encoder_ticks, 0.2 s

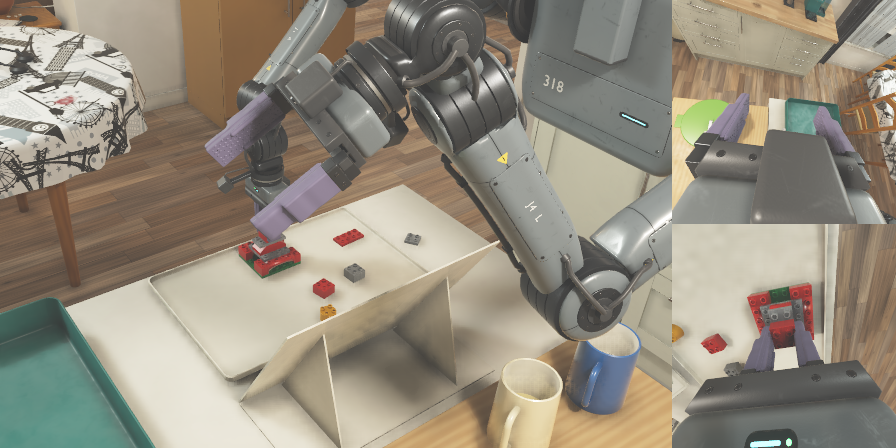R joints 17 83 -65 89 -43 -6 -89, 263 -570 82, -1 1 -100, 1 -100 -1, 30. L joints 51 -10 -16 101 5 -98 14, 659 52 639, 79 -20 -58, -12 -98 17, 94. Torso joints 681. Base. Camera 939 553 984, -50 -66 -56, -81 59 3
2242,2987,1312,3063,1560,1978,1039,30,2623,1932,1869,3198,2101,935,2213,94,681,0,0,2048

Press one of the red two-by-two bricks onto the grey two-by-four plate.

2238,2974,1309,3049,1572,1973,1033,0,2624,1932,1869,3199,2101,934,2212,94,681,0,0,2048
